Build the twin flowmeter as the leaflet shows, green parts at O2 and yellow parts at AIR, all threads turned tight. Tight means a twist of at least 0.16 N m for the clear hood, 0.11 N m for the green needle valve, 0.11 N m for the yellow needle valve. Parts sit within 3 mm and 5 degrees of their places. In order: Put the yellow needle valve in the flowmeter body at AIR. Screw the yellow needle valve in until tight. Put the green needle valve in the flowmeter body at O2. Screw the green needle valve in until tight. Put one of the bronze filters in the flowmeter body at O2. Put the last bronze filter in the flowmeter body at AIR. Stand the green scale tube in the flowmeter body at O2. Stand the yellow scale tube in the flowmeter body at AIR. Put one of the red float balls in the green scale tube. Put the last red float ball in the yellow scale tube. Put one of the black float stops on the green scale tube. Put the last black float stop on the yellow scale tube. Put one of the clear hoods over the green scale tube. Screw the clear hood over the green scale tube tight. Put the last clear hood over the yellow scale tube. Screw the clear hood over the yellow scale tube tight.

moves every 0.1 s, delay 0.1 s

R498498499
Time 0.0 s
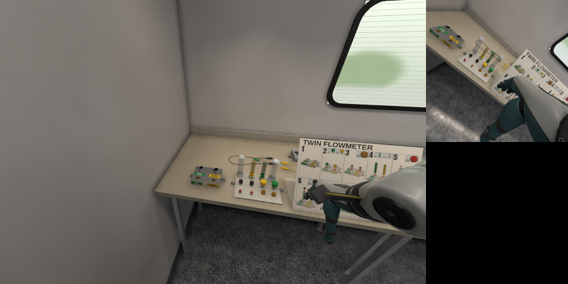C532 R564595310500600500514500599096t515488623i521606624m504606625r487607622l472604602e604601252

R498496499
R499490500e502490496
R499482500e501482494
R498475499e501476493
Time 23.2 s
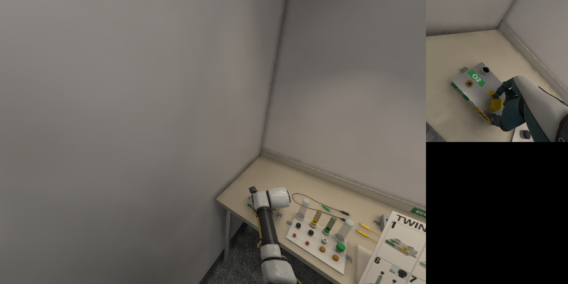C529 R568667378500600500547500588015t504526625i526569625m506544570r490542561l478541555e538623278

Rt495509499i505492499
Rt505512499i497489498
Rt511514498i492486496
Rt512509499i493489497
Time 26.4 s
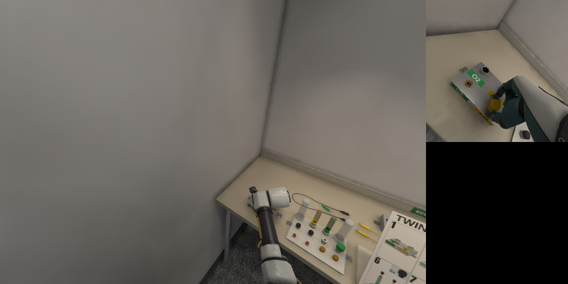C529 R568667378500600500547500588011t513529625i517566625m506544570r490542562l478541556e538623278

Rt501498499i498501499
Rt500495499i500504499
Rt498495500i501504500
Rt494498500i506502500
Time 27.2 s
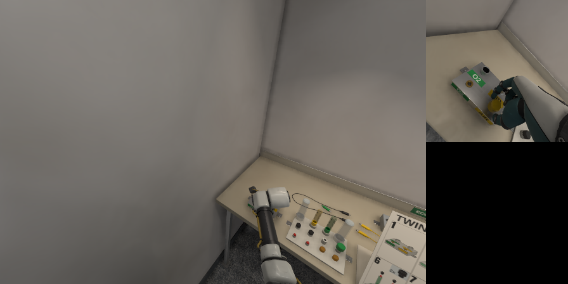C529 R568667378500600500547500588010t500530624i530565625m506544570r490542562l478541556e538623279

Rt506512499i496488498
Rt511514498i492486496
Rt512509499i493490496
Rt512508499
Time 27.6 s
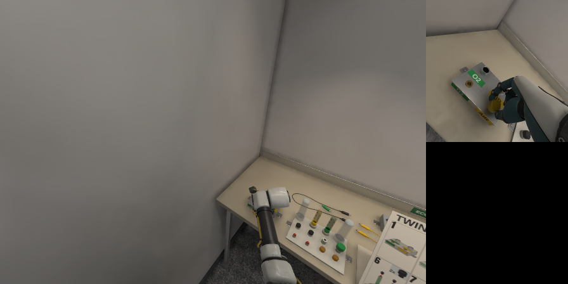C529 R568667378500600500547500588002t501536624i529560625m506544570r490542562l478541556e538622279

Rt512508498i494490496
Rt513510498i494490496
Rt512511497i493489496
Rt513512496i494489495
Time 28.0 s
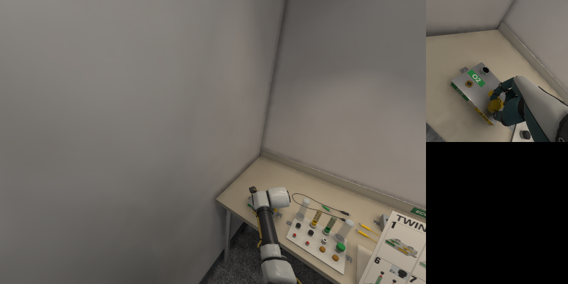C529 R568667378500600500547500588007t506532625i525564625m506544570r490542562l478541556e538622278

Rt512513495i494488495
Rt512514495i495487495
hold
Rt503499500i497501500
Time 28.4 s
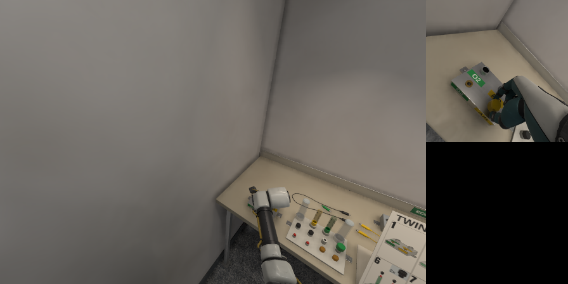C529 R568667378500600500547500588011t514529625i516566625m506544570r490542562l478541556e538623278

Rt501497500i499503500
Rt500496500i499504500
Rt497497500i503503500
Rt490500500i509500500
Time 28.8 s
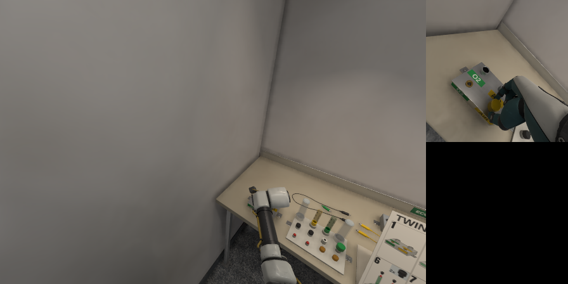C529 R568667378500600500547500588017t514525625i516570625m506544570r490542562l478541556e538623279

Rt485505500i514495500
Rt486508500i514492500
Rt494509499i507492499
Rt503511499i498490498
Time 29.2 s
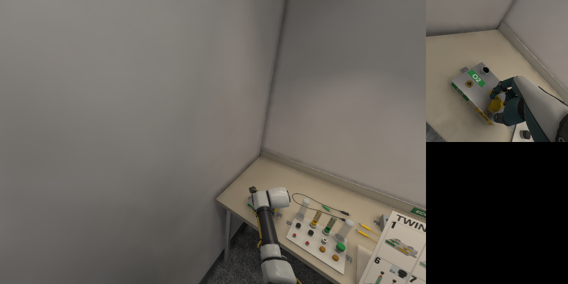C529 R568667378500600500547500588007t498532625i532563625m506544570r490542562l478541556e538622279

Rt510514498i493487496
Rt511513498i493487496
Rt512508499i494490497
Rt513508499
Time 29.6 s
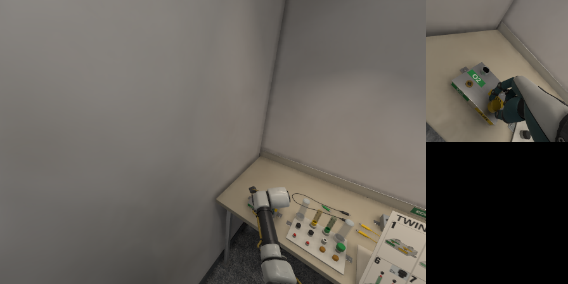C529 R568667378500600500547500588001t502537624i529560625m506544570r490542562l478541556e538622279

Rt512508498i493490496
Rt512509497
Rt513511496i493489495
Rt513512495i494488495
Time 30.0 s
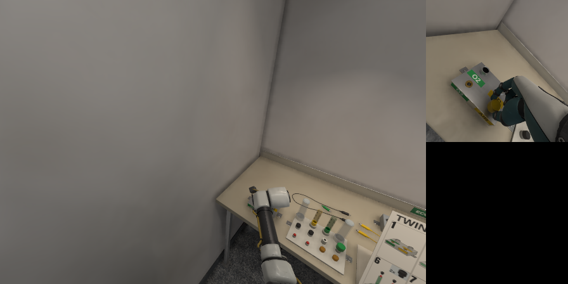C529 R568667378500600500547500588008t507531625i524564625m506544570r490542562l478541556e538622278

Rt512514495i494487495
Rt510515495
Ri498486496
Rt501498500i498503500
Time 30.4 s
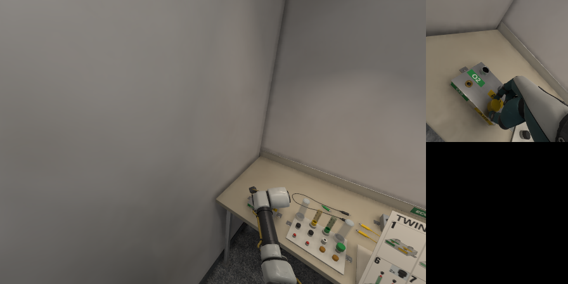C529 R568667378500600500547500588011t515529624i516566625m506544570r490542562l478541556e538623278

Rt500495500i499505500
Rt498496500i501504500
Rt493498500i507501500
Rt487503500i512497500
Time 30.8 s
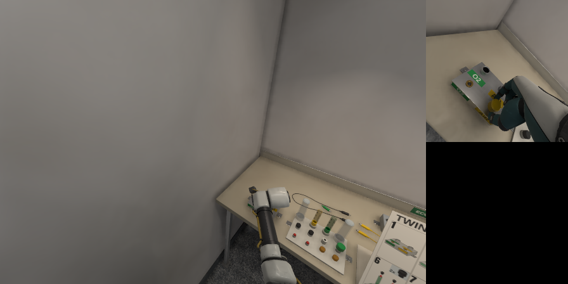C529 R568667378500600500547500588018t512525624i517570625m506544570r490542562l478541556e538623279

Rt485507500i514493500
Rt490509500i510492500
Rt499510499i502491499
Rt508513498i495488497
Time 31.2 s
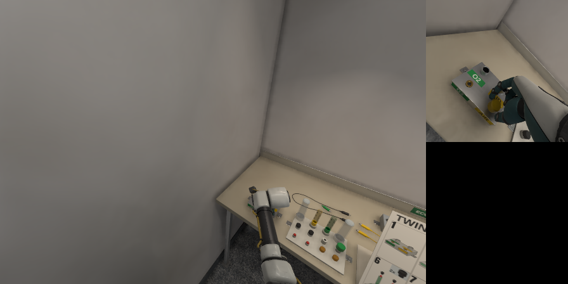C529 R568667378500600500547500588005t498533625i531562625m506544570r490542562l478541556e538622279

Rt512514498i493486496
Rt513508499i494489496
Ri494490496
Rt512508498i493490496
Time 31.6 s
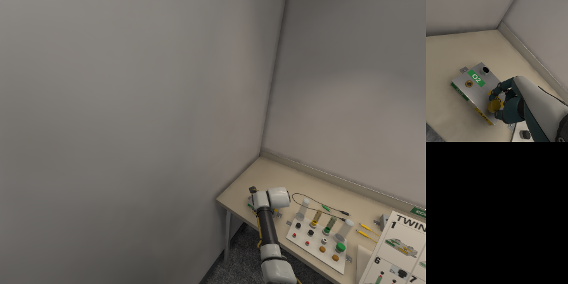C529 R568667378500600500547500588003t502534624i529561625m506544570r490542562l478541556e538622278

Rt513510497i493490495
Ri493489495
Rt513512496i493488495
Rt513513496
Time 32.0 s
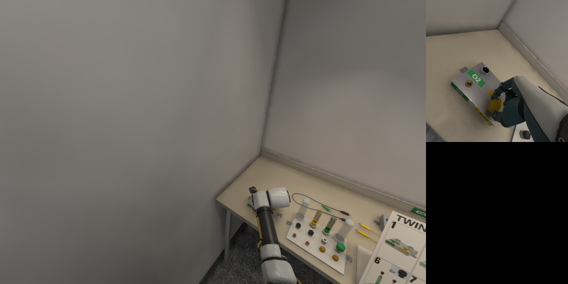C529 R568667378500600500547500588009t507531625i522565625m506544570r490542562l478541556e538623278

Rt512514495i496486495
Ri498486496
Rt503499500i497501500
Rt501496500i499504500
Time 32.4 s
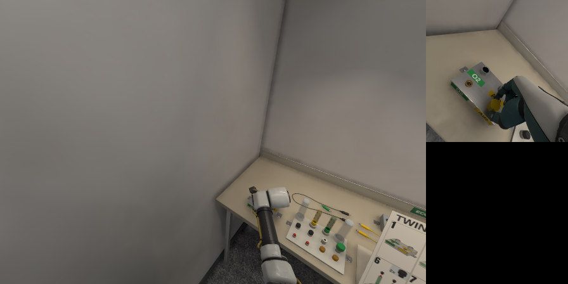C529 R568667378500600500547500588012t515529624i516567625m506544570r490542562l478541556e538623278

Rt500496500i500504500
Rt495497500i504502500
Rt489501500i510499500
Rt484505500i514495500
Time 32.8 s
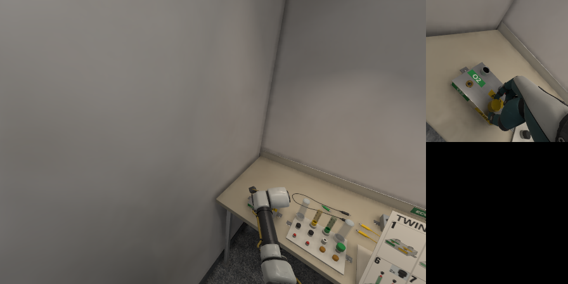C529 R568667378500600500547500588017t510525625i520570625m506544570r490542562l478541556e538623279

Rt487508499i513493499
Rt495509499i505492499
Rt505512499i497489498
Rt511514499i493486497
